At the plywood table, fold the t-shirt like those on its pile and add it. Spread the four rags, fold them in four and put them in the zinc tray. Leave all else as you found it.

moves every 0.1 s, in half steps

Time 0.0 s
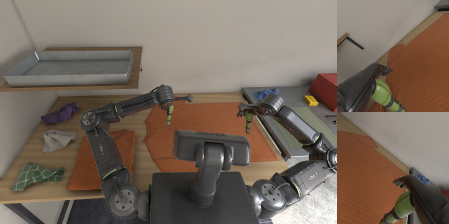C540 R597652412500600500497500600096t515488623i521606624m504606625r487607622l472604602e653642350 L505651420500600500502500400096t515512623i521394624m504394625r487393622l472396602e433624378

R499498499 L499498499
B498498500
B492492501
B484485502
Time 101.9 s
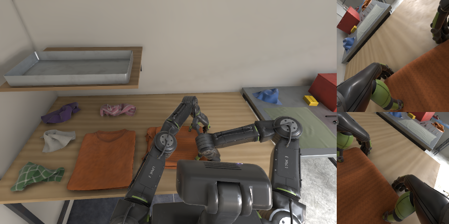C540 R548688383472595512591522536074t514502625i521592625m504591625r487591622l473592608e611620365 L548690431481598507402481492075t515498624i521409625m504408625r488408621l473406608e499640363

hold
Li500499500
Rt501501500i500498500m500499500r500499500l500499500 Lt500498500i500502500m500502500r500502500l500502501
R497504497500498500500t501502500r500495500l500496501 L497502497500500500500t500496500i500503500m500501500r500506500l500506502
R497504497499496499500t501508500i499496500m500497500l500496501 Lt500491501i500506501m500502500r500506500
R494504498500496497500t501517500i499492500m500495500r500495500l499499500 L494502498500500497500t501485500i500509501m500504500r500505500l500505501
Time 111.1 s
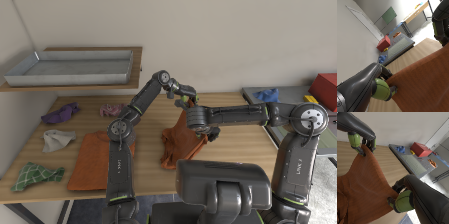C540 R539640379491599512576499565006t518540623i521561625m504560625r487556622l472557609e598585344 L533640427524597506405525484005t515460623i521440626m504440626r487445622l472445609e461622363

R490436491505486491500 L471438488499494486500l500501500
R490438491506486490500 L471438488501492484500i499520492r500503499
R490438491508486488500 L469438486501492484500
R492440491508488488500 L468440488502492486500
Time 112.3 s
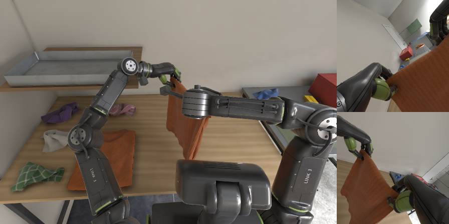C540 R534604375509594533547467582006t518540623i521560625m504560625r487555622l472557609e593576330 L511604419550584521423554467005t515460623i522439626m504440626r487445622l472446609e434617350

R497460497515482489500 L457460476506484487500e448494459
R499466499516482491500 L460464473506482487500
R499472501516482491500 L462472474506482490500
R501482501514484494500 L469482478504484493500
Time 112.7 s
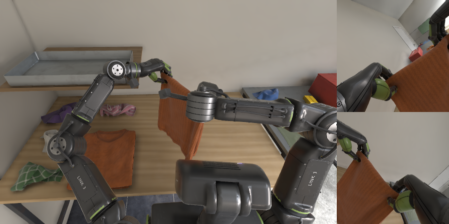C540 R533596376511589545533454583006t518540623i521560625m504560625r487555622l472557609e596575327 L502596414554578532433563461005t515460623i522440626m504440626r487445622l472446609e423616341

R503490500510488495500 L481490483501488496500
L492494491501494499500
R503498500
hold
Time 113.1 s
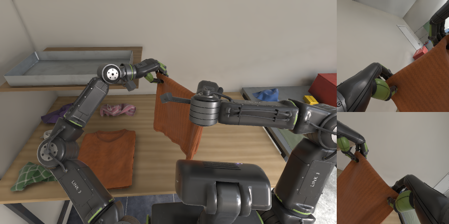C540 R533595376511587549527450582006t518540623i521560625m504560625r487555622l472557609e597575327 L499595412553577536436564458005t515460623i522440626m504440626r487445622l472446609e420616337

hold
hold
hold
R505498497 L504496498
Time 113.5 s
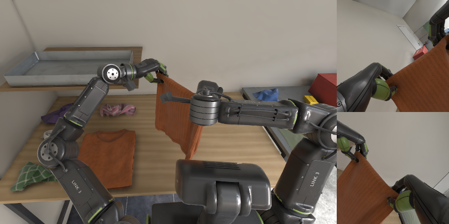C540 R533595377511587549527450582006t518540623i521560625m504560625r487555622l472557609e597575327 L499595412554577535436564458005t515460623i522440626m504440626r487445622l472446609e420616337

R508498497 L507496498
R507498498
hold
hold
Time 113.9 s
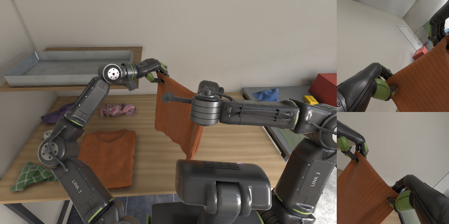C540 R534595377511587549527450582006t518540623i521560625m504560625r487555622l472557609e598575327 L500595412553577535436564458005t515460623i522440626m504440626r487445622l472446609e420616337

hold
hold
hold
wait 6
R509498502504496498500 L501498499501496499500
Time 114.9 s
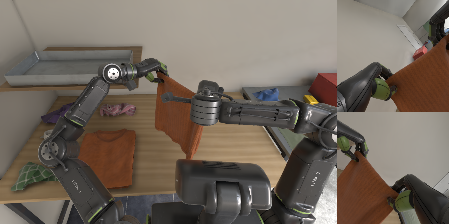C540 R534595377511586549527450582006t518540623i521560625m504560625r487555622l472557609e598575327 L500595413553577536436564457005t515460623i522440626m504440626r487445622l472446609e420616337

R515498508507490498500 L500498497501492496500
R521500516511484497500 L497498497502486494500
R523500523514482494500 L497496500507480493500
R523500531515482495500e547518504 L499498501509478492500
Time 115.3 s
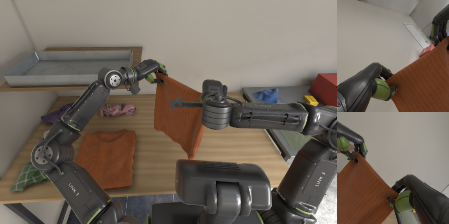C540 R537596382508581557516442580006t519540623i521560625m504560625r487555622l472557609e605577328 L499595413552573544445569452005t514460623i522440626m504440626r487445622l472446609e417616334

R522500536517482496500e547522507 L496498502509480492500
R521500537520482496500t498511496m500497499e547532523 L497498503509480492500e487484470
R519500539521482497500t498510497e545538534 L498498506511478491500
R518500543523484499500e543538530 L499500507512478489500
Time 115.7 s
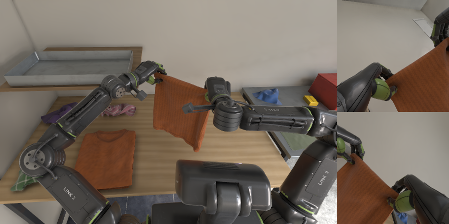C540 R541595391502572569504431572005t519540623i521561625m504560625r487555622l472557609e615584332 L498595415549566558457575450005t514460623i522440626m504440626r487445622l472446609e414613328

R515502543521486500500 L499500507512480489500
R514504542521488500500t498512496i500490497m500496499l500499500 L500502506512480492500
R511506542521490500500 L502506507512482492500
R510508543520490502500t498510496i500491497r500499500 L503508511514482491500
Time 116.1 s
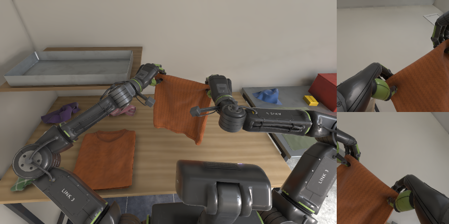C540 R543596401496561579498420560005t519540623i521561626m504559625r487555622l472556609e622591337 L497596418543557570469582452005t514460623i522440626m504440626r487445622l472446609e414610324

R508510545520490502500i499490497r500498500l500499500 L500510518515480492500m501511495
R508512545521490503500t498511496e521532519 L500510521517480493500
R507516544521490503500e518532519 L501512520518480492500
R507516546521492503500t498511496e516536525 L501514520518480492500
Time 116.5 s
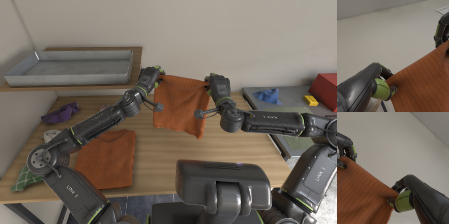C540 R544599412489548587495412548005t518540623i520560626m504559625r487554622l472555609e626598341 L497599423535545582481589459005t514460623i522440626m504440626r487445622l472446609e414619331

R507516546523492501500e513538528 L501514523519482493500
R506518548523492501500e510540528 L501516525519482493500
R506520551523492504500e506542529 L500518527519482493500
R506520553523494504500 L499520528521484495500
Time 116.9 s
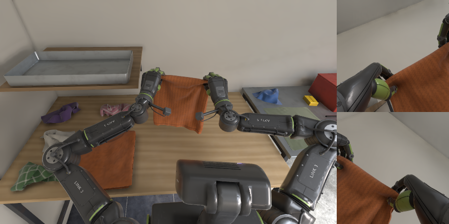C540 R545603423483533593495406532005t518540623i520560626m504559625r487554622l472555609e628606347 L497602429526532591491595469005t514459623i522440626m504440626r487445622l472446609e416628339

R503518551523494504500 L502520528521486495500
R500514533516496503500 L500514518514492496500
R501504511507498501500t499514495i500489496m500495498
Rt498511496i500490497m500496498
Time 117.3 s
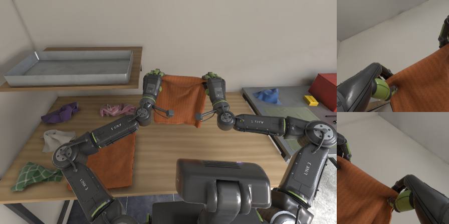C540 R546605430481524595495403524005t519540623i521560626m504559625r487554622l472555609e628613352 L496605433522524594494597477005t514459623i522440626m504440626r487445622l472446609e419635344

hold
hold
hold
L500498500
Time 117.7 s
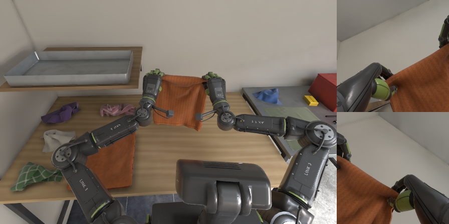C540 R546605430481524595495403524005t518540623i521560626m504559625r487554622l472555609e628613352 L496605433522524594494597477005t514459623i522440626m504440626r487445622l472446609e419635344

R499498499 L499498499
L499498499
hold
hold
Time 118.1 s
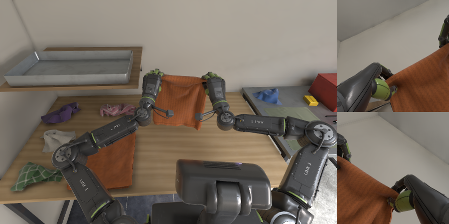C540 R545605430481524595495403524005t518540623i521560626m504559625r487554622l472555609e628613352 L496605433522524594494597477005t514459623i522440626m504440626r487445622l472446609e419635344

hold
hold
hold
hold
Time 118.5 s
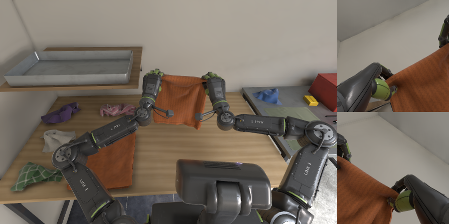C540 R545605430481524595495403524005t518540623i521560626m504559625r487554622l472555609e628613352 L496605433522524594494597477005t514459623i522440626m504440626r487445622l472446609e419635344

hold
hold
hold
hold
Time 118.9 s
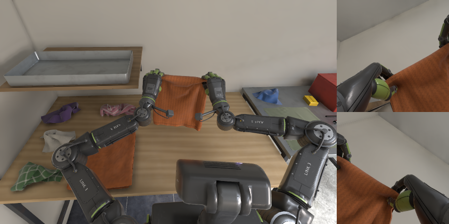C540 R545605430481524595495403524005t518540623i521560626m504559625r487554622l472555609e628613352 L496605433522524594494597477005t514459623i522440626m504440626r487445622l472446609e419635344

hold
hold
hold
hold
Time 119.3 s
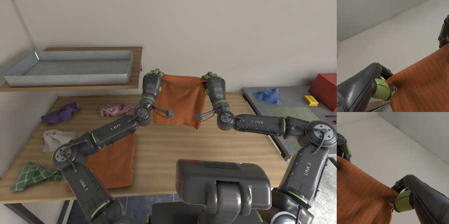C540 R545605430481524595495403524005t518540623i521560626m504559625r487554622l472555609e628613352 L496605433522524594494597477005t514459623i522440626m504440626r487445622l472446609e419635344

hold
hold
hold
hold
hold
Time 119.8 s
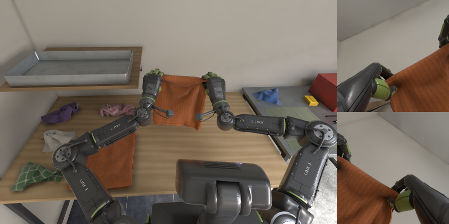C540 R545605430481524595495403524005t518540623i521560626m504559625r487554622l472555609e628613352 L496605433522524594494597477005t514459623i522440626m504440626r487445622l472446609e419635344

R500508524509500502500 L498508514510496498500
R500518548520498504500e483532531 L499518531518492495500
R499528561523498504500t498513495i500489496e479540535 L500528543521492495500
R498528560523498504500t498511496i500490496e477542535 L500526543522494496500
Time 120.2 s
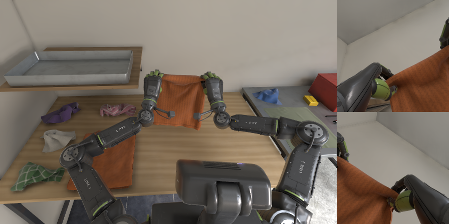C540 R545608439480513597497401513005t518540623i521560626m504559625r487554622l472555609e625618357 L496608439519514597498599486005t514459623i522440626m504440626r487445622l472446609e422642348

R499526555522498506500e471544536 L498526541521494497500
R498526554522496506500i499490497e468542533 L498526541521494497500
R498528554520498504500 L498528544521494497500
R496530555519498503500 L497530548521496497500
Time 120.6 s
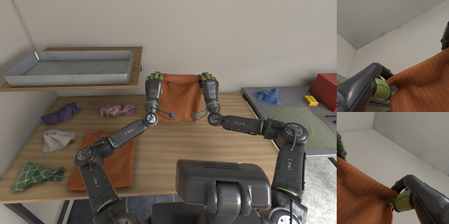C540 R545614452478498597501400498005t518540623i521560626m504559625r487554622l472555609e619627365 L495614449515498599500600502005t514459623i522440626m504440626r487445622l472446609e429652354

R496530555520498504500 L497530551520496496500
R496530553517498505500e447540530 L499530550518496498500e551522527
R495526541513500503500 L499524540517496499500
R496514526510500504500 L499516526511498499500
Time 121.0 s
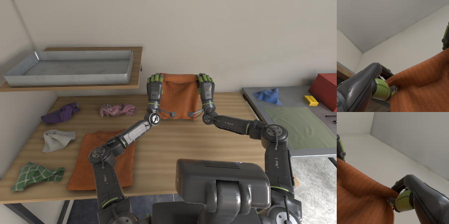C540 R544620463477485596503401485005t518540623i521560626m503559625r487554622l472555609e609636371 L494620460512485598501599515004t514459623i522440626m504440626r487445622l472446609e439658359

R499506510 L498506511506498500500
L499498501
hold
R501498499
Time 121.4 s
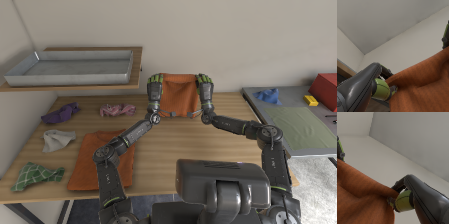C540 R543621465477483596504401483005t518540623i521560626m503559625r487554622l472555609e607637371 L494621462511483598501598517004t514459623i522440626m504440626r487445622l472446609e441658360

hold
hold
hold
hold
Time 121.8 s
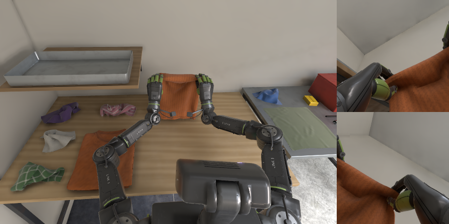C540 R544621465477483596504401483005t518540623i521560626m503559625r487554622l472555609e607638371 L494621462511483598501599517004t514459623i522440626m504440626r487445622l472446609e441658360

R500494494 L500496494
hold
R500496497
hold
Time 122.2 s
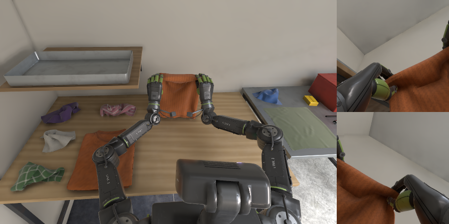C540 R543621465477483596504401483005t518540623i521560626m503559625r487554622l472555609e607637371 L494621462511483598501599517004t514459623i522440626m504440626r487445622l472446609e441658360

hold
L500496497
hold
hold
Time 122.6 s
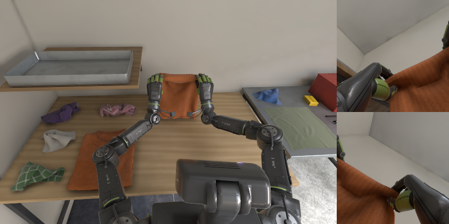C540 R543621465477483596504401483005t518540623i521560626m503559625r487554622l472555609e607637371 L494621462511483598501599517004t514459623i522440626m504440626r487445622l472446609e441658360

hold
hold
hold
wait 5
R500506497503500500500 L500506497501500499500
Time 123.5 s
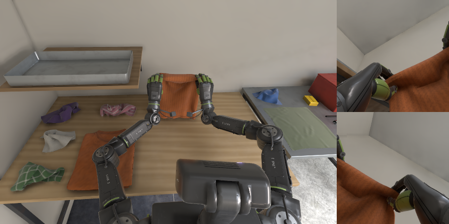C540 R543621465477483596504401483005t518540623i521560626m503559625r487554622l472555609e607637371 L494621462511483598501599517004t514459623i522440626m504440626r487445622l472446609e441658360

R500516497 L500516497503500500500
R501522499503500500500 L501522499503500500500
R501520499 L500520497503500500500
R500512497501500501500 L500512497
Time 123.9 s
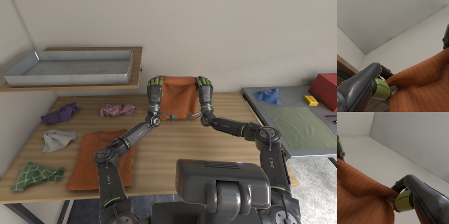C540 R544625465477481595504402482005t518540623i521560626m503559625r487554622l472555609e606640372 L494625462511481598502598519004t514459623i522440626m504440626r487445622l472446609e442661360

hold
hold
hold
hold
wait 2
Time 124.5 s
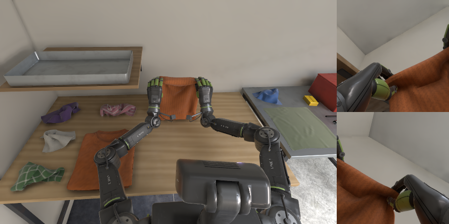C540 R543626465477481595505402482005t518540623i521560626m503559625r487554622l472555609e606641372 L494626462511481598502598519004t514459623i522440626m504440626r487445622l472446609e442661360

B499505500
B496514500
B493527500
B491538500
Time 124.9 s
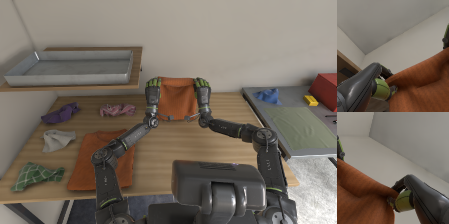C540 R539626463477481595505402482005t518540623i521560626m503559625r487554622l472555609e600641370 L490626460511481598501598519004t514459623i522440626m504440626r487445622l472446609e436661358

B488548500
B486555500
B485561500
B485563500
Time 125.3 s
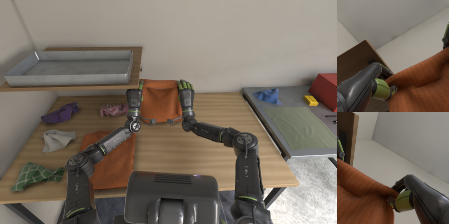C540 R515626456477481595505402481005t518540623i521560626m503559625r487554622l472555609e577641363 L466626453511481598502598519004t514459623i522440626m504440626r487445622l472446609e413661350

R500498497 L500498497 B485562500
B485559500
B486554500
B488547500
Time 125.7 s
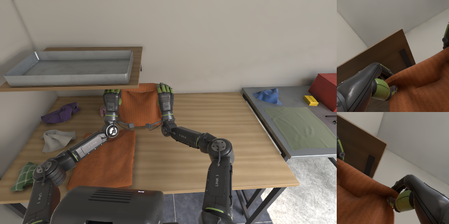C540 R490626447477481595504402482005t518540623i521560626m503559625r487554622l472555609e552641355 L440626444511481598502598519004t514459623i522440626m504440626r487445622l472446609e389661342

B491537500
B494526500
B497514500
hold
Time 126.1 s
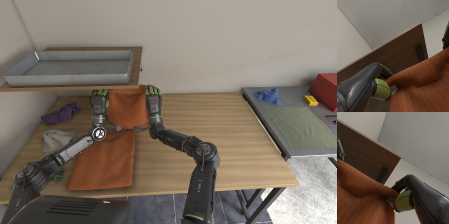C540 R478626444477481595504402482005t518540623i521560626m503559625r487554622l472555609e541641351 L428626441511481598502598519004t514459623i522440626m504440626r487445622l472446609e377661339

hold
hold
L496496496501500499500
hold
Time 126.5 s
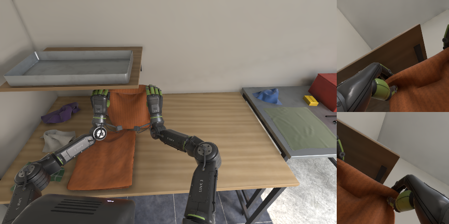C540 R479626444477481595505402482005t518540623i521560626m503559625r487554622l472555609e541641351 L429626441511481598502598519004t514459623i522440626m504440626r487445622l472446609e377661339

hold
hold
hold
hold
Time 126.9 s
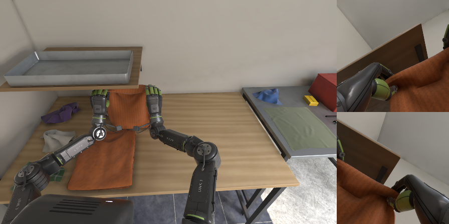C540 R478626444477481595505402482005t518540623i521560626m503559625r487554622l472555609e541641351 L429626441511481598502598519004t514459623i522440626m504440626r487445622l472446609e377661339

hold
hold
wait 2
R490498496 L490498496
R477498496 L477498496
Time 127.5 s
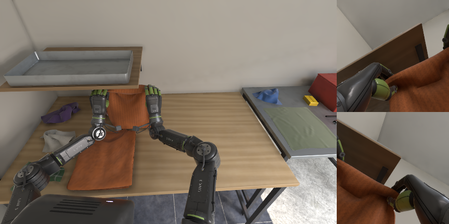C540 R477626444477481595505402482005t518540623i521560626m503559625r487554622l472555609e540641351 L428626441511481598502598519004t514459623i522440626m504440626r487445622l472446609e376661338

R463496497 L463498497
R456496496 L454496494
R452498494 L452498494
R452498494 L450498493
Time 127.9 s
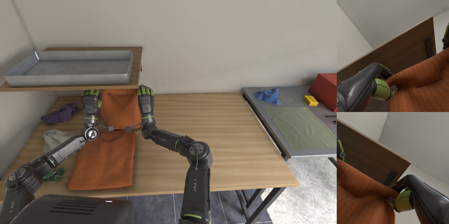C540 R467626443477481595505402482005t518540623i521560626m503559625r487554622l472555609e534642353 L418626440511481598502598519004t514459623i522440626m504440626r487445622l472446609e371661336

R453498493e455502508 L450498493
R453498493 L451496492
R453496490 L453496490
R454496489 L454496489500500500500
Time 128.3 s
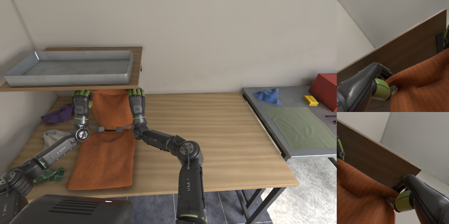C540 R457626442477481595505402482005t518540623i521560626m503559625r487554622l472555609e525643354 L407626439511481598502598519004t514459623i522440626m504440626r487445622l472446609e365660332

R455496484 L455498484e470490479
R459498480499500499500 L459498480499500499500
R473496468496500499500 L471494469497500500500
R486496455 L486496458496500502500
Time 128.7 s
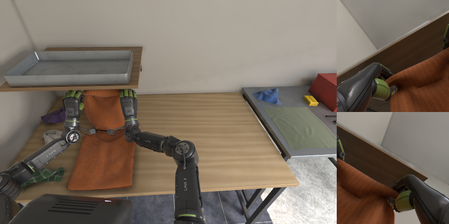C540 R449626437477483596504401484005t518540623i521560626m503559625r487554622l472555609e521643354 L399626434511483598502599517004t514459623i522440626m504440626r487445622l472446609e358659326

R499492451497500500500e521482497 L499494451496500502500
R504494450496500499500 L503494449496500502500
R507492450494500498500t499513495i500489496m501495498 L505494449494500500500
R507494450494500498500t498511496i500490496m501496498 L507494450494500500500
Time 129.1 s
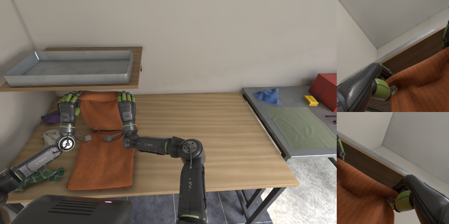C540 R449626426477487596503401488005t518540623i521560626m504559625r487554622l472555609e527640354 L400626423511487599501599513004t514459623i522440626m504440626r487445622l472446609e350659319

R505494449493500499500t499514495i499488496m501495498 L507494450494500500500
R505498449493500499500t498511496i499490497m500496498e522486496 L505496449493500502500e473488468
R507500450491500498500e521484495 L505500449490500502500
R506502452489500498500t498513495i500489496m500495498e521488495 L504502450489500501500
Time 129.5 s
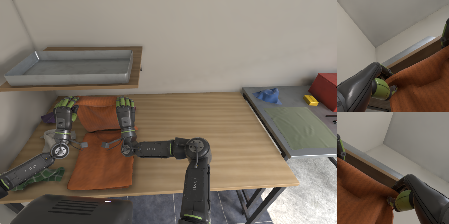C540 R450626416477494597501400494005t518540623i521560626m504559625r487554622l472555609e533637353 L400626413511494599500600506004t514459623i522440626m504440626r487445622l472446609e344657311

R506506452484500497500t498511496i500490496m500496498e521490495 L504506453486502501500
R506510454484500497500l500499500e518490495 L504508456483502501500
R505508464487500497500i499490497e511494497 L506508463486500501500
R503506473490500496500 L505508473490500502500
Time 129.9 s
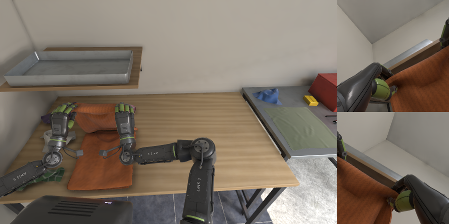C540 R450629407476505597498400505005t518540624i521560626m504559625r487554622l472555609e536635351 L401629404511505599500600495004t514459623i522440626m504440626r487445622l472446609e339655304

R502502486 L502502486
R502500494 L501498496497500500500
hold
L503496497
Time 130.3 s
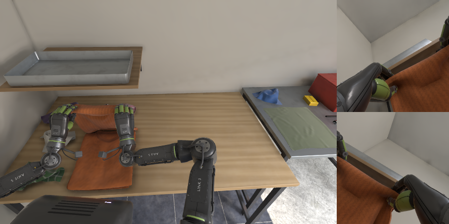C540 R450630406477507597498400507005t518540624i521560626m504559625r487554622l472554609e537635351 L401630404511507599499600493004t514459623i522440626m504440626r487445622l472446609e338655303

hold
hold
R504498498 L504498498
L505498497
hold
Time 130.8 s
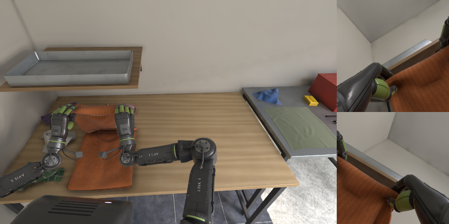C540 R450630406477507597498400506005t518540624i521560626m504559625r487554622l472554609e537635351 L401630403511507599499600493004t514459623i522440626m504440626r487445622l472446609e338655303

hold
R503496497
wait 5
R503498500 L501496499
R501498501 L501496501 B499500500
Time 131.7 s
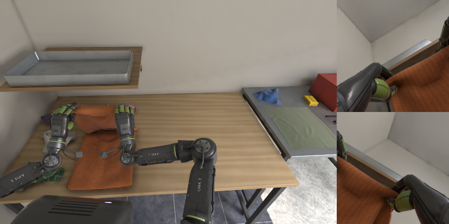C540 R450630407477507597498400506005t518540624i521560626m504559625r487554622l472554609e537635351 L401630403511507599499600493004t514459623i522440626m504440626r487445622l472446609e338655303

R500498503 L500496503 B497499500
R498496506 L499496504 B496498500
R496496507 L496496507 B494498500
R496498510 L495498512 B493497500
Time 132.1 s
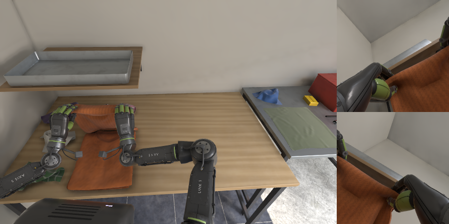C540 R450630407477507597498400507005t518540624i521560626m504559625r487554622l472554609e537635350 L401630403511507599499600493004t514459623i522440626m504440626r487445622l472446609e339655301

R494498513 L494498513 B492497500
R494496516 L494496516 B490497500
R491498519 L491498519 B489496500
R491498519e485496502 L490498518 B488495500
